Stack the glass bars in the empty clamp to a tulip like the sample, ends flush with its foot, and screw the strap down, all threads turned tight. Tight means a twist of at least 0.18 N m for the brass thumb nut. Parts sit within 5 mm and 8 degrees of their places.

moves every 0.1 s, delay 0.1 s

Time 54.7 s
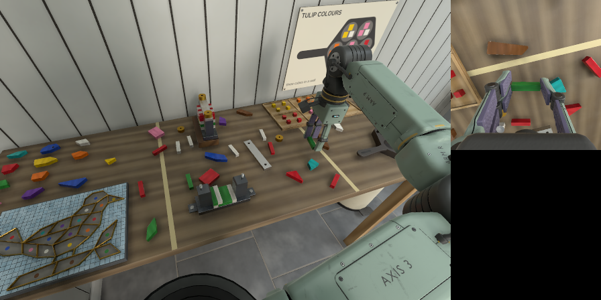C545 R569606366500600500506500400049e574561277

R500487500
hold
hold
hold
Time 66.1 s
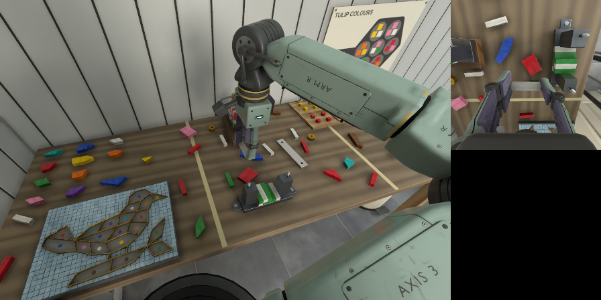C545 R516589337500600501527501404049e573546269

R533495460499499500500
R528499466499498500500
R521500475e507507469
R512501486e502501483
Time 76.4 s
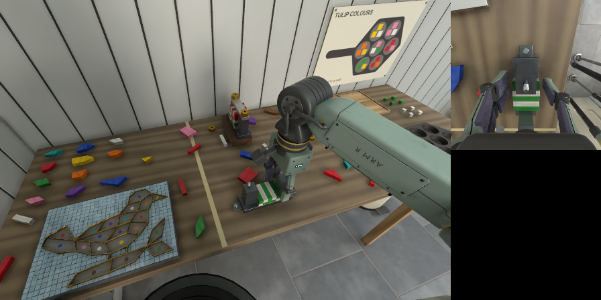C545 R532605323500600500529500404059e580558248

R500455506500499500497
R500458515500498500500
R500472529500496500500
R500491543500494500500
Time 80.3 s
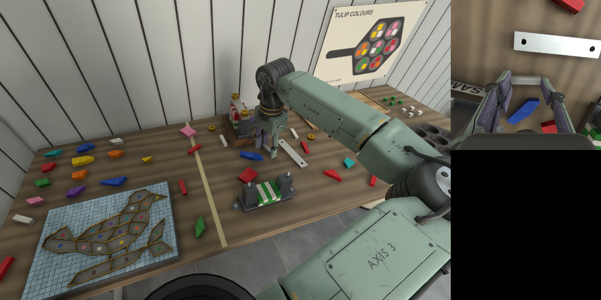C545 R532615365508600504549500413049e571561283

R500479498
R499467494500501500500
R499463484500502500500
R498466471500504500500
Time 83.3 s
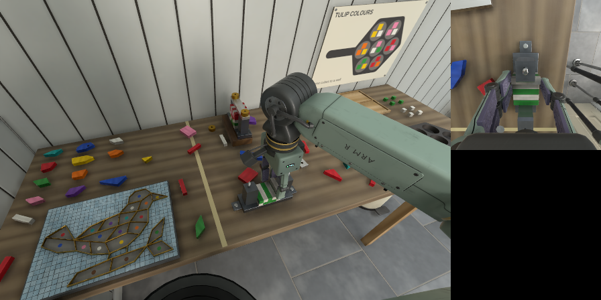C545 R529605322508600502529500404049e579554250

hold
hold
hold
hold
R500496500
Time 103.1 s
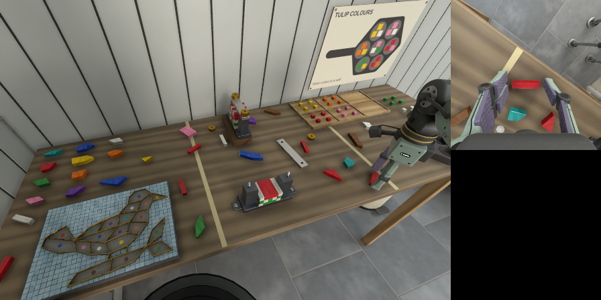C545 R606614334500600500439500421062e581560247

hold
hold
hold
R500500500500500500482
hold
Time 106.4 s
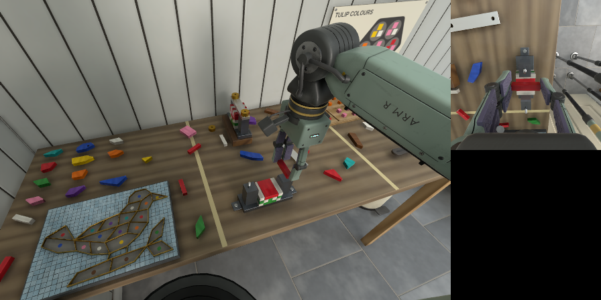C545 R532588323501600500529500404049e577545247

hold
hold
hold
R499507500
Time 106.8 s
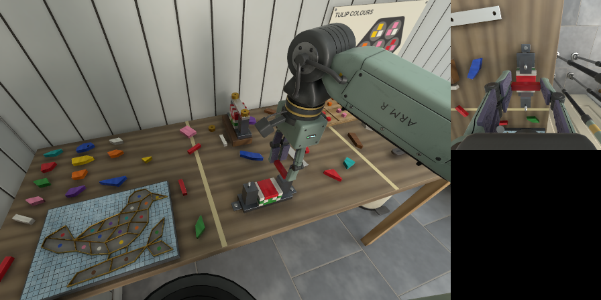C545 R532588323500600500529500404049e577546247

R499515500
R499525500
R499530500
R500526500
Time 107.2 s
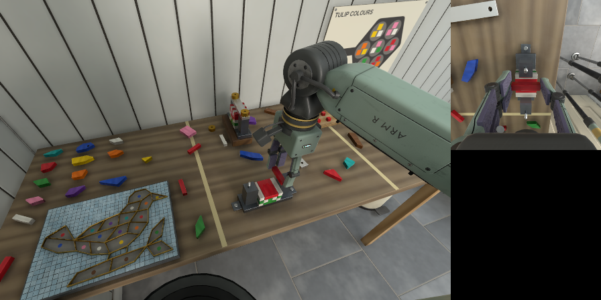C545 R532595323500600500529500404049e578548247

R500518500500499500500
R501511500
R502505501
R502502500
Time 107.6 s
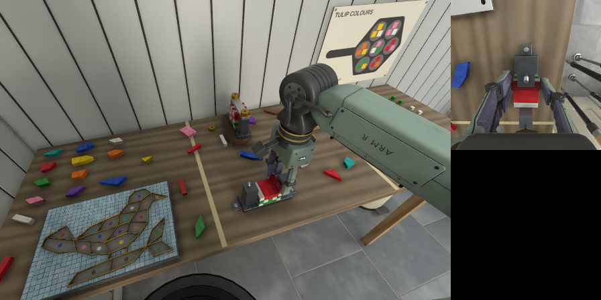C545 R532602323500600500530500405049e579553247

hold
R501501500
hold
R501501500500500500510
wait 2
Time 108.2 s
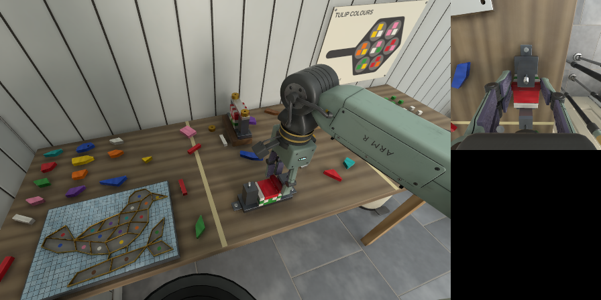C545 R532602323499600500530500405051e579553247

hold
R500498500
R500492500
R500483500
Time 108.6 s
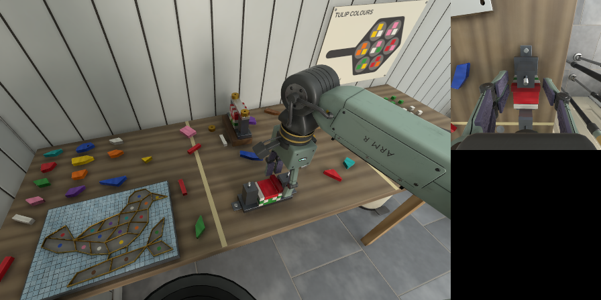C545 R532602323500600500530500405059e579553247

R499468501
R495459505500499500503
R483469516500497499503e490477524
R470486529500494500500e487481541
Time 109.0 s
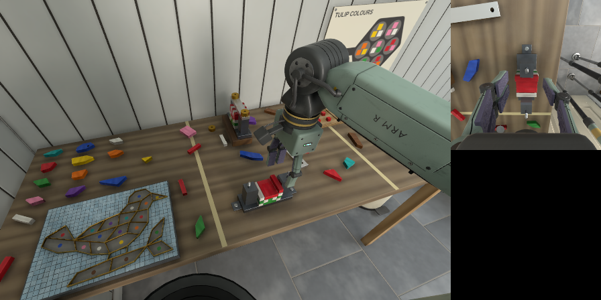C545 R531591324500600500530500405060e577548248

R463501536499492500500
R461507538500491500497
R461510537501492500500
R461511537501492500500
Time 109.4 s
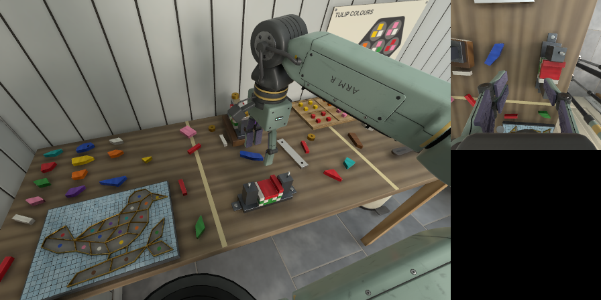C545 R516589339500600500541499409059e570542272

R460512538500492500500
R461512538501492500500
R461512538501491501500
R461512537501491501500
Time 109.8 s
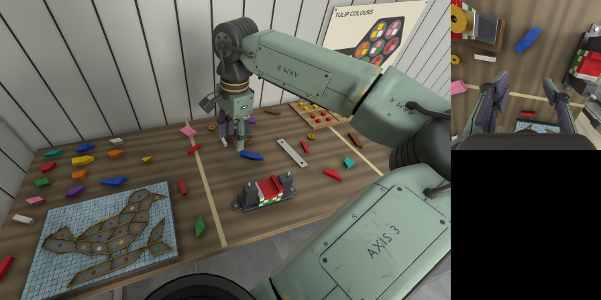C545 R499594355500600499552499414059e559544293

R461512537501491500503
R462512537501492500500
R462512537501492500500
R462512538501492500500
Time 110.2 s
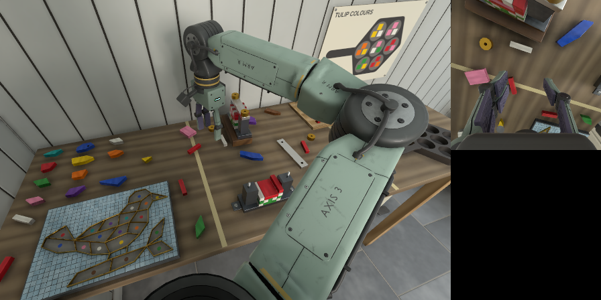C545 R485598369500600499561499421062e549546306

R462512538501491500500
R465511535501492500500
R473509526501494500500
R482506517501496501500
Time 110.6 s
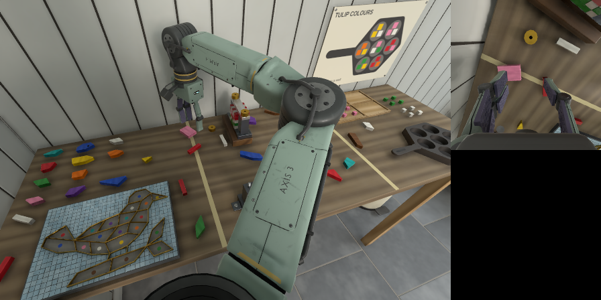C545 R470602384500600499570499428062e531551320

R492503509
R499501503
R501500500501500500500
hold
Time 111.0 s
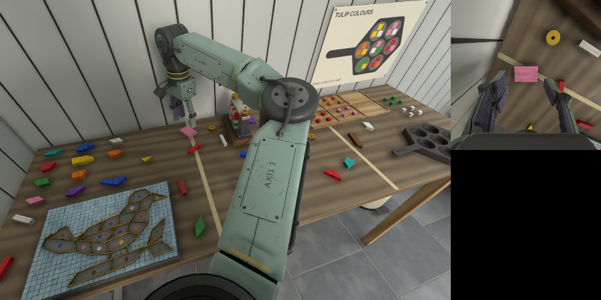C545 R465604389500600499572500431062e525552323

R500501500
R500505501
R500511501
R500520500
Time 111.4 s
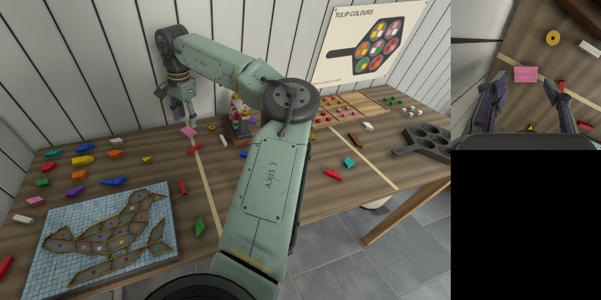C545 R465604389500600500572500431062e526553323

R500525500
R501522500
R501514500
hold
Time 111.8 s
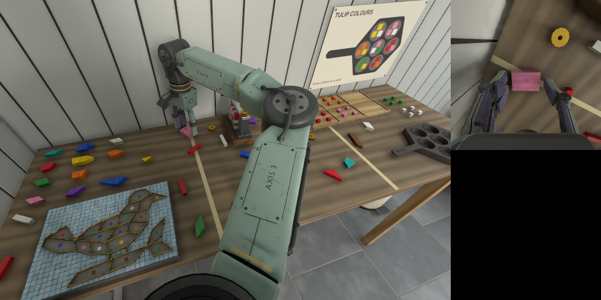C545 R465613389500600500572500431062e527557323

R500502500
hold
hold
R500500500500500500482
hold
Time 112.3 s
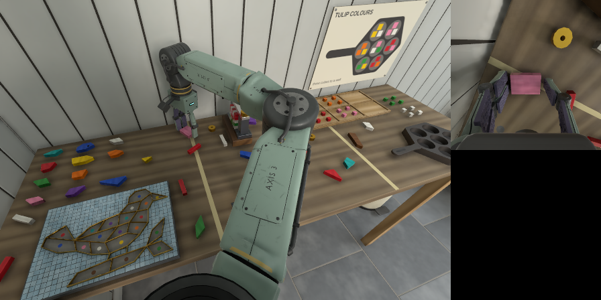C545 R465615389500600500572500431062e527557324

hold
hold
hold
hold
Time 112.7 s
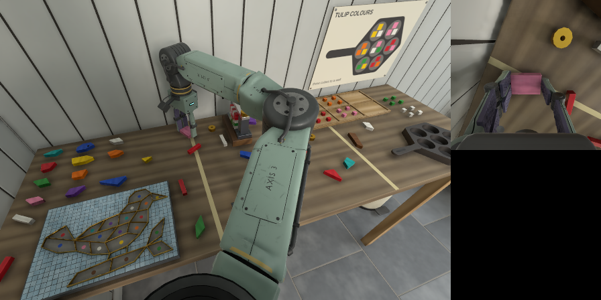C545 R465615389500600500572500431049e527557324

R500500500500500500493
R500500500500500500504
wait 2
R500498500
R500491500
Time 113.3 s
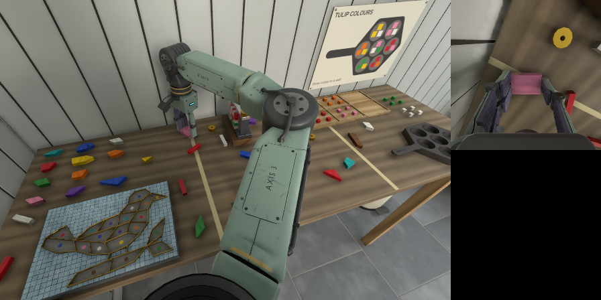C545 R465615389500600500572500431049e527557324

R501482499
R506470493500502500500
R514464485500504500500
R524470472500506500500
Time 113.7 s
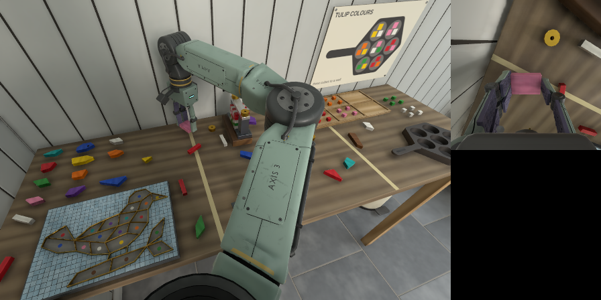C545 R468604386500600500570500429049e530552321

R533481463500508500500
R536488460499508500500
R538489459499509500500e540486464
R537490458499509500500
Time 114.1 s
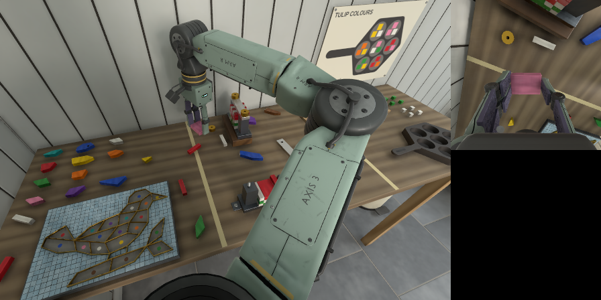C545 R482597370500600501562501421049e547546307

R537490458499509500500
R537489458498509500500
R537489459498509500500
R538489458499509500500
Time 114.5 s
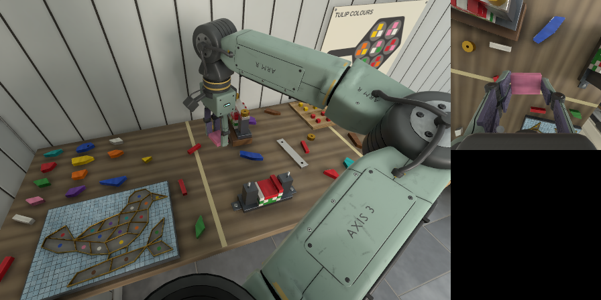C545 R497593352500600501551501414049e561542289

R537490459499509500500
R537491459499509500500
R538492458499509500500
R537494458499509500500
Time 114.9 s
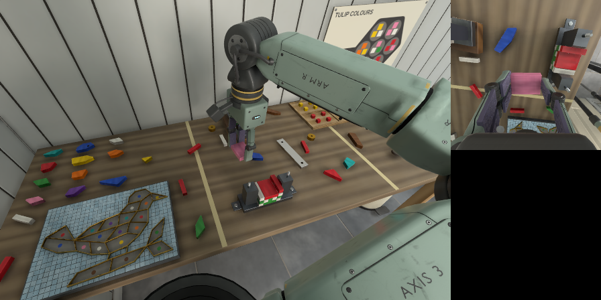C545 R513589335500600501539501408049e572542267

R535497461499509500500e513503448
R526499470499507500500
R518500480499504500500
R509500491
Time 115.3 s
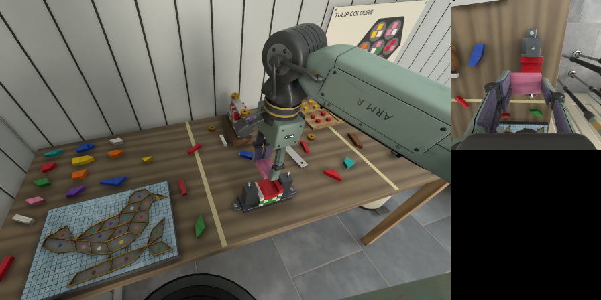C545 R524588322500600501530501405049e576544249

hold
R500500500
hold
R500501500
R499506500
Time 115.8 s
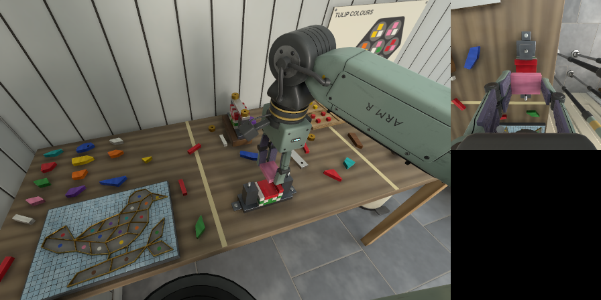C545 R525588321500600500530500405049e576544249

R498514500
R499524501
R499530501
R499527500
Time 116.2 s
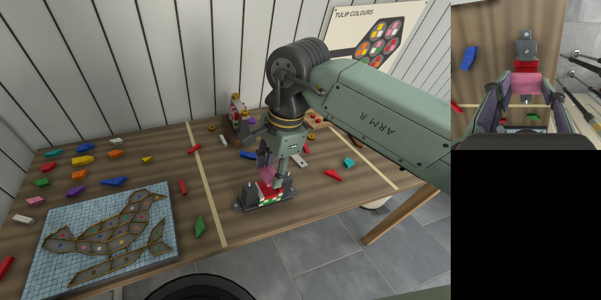C545 R524595321500600500530500405049e577548249

R499518500
R502510499
R503505499
R502502500
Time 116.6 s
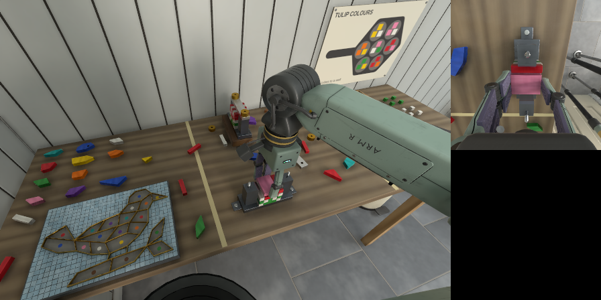C545 R524602321500600500530500405049e578551249

hold
hold
R500500500500500500510
hold
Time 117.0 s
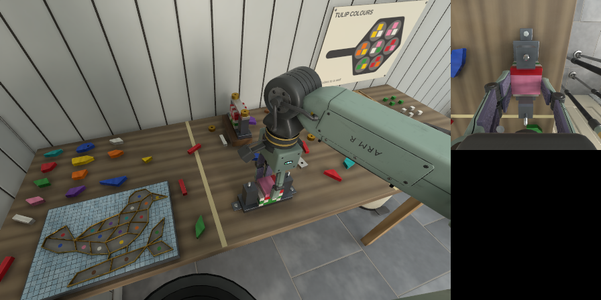C545 R525603321500600500530500405050e578551249

hold
hold
R500499500
R500492500
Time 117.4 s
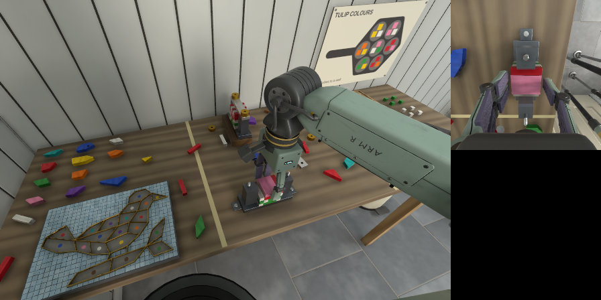C545 R525602321500600500530500405059e578551249

R501482500
R502466502
R505458506500501500500
R515469520500503500500e493484509
